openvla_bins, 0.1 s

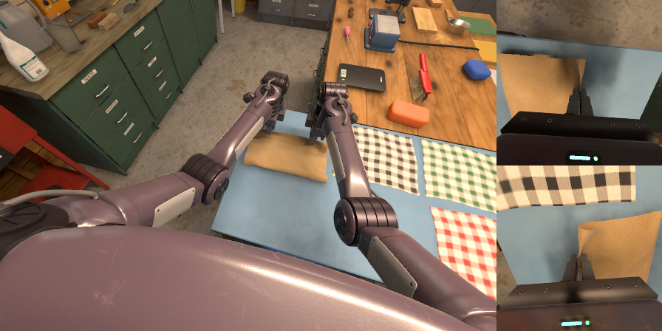R 240 -95 757, 0 52 86, -27 82 -50, 8. L 82 -135 780, 0 51 86, 28 -83 49, 2. Base. Camera 1518, 0 -51 -86

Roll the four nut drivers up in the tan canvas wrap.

127 131 129 128 128 128 9 128 131 129 128 128 128 0 128 128 128
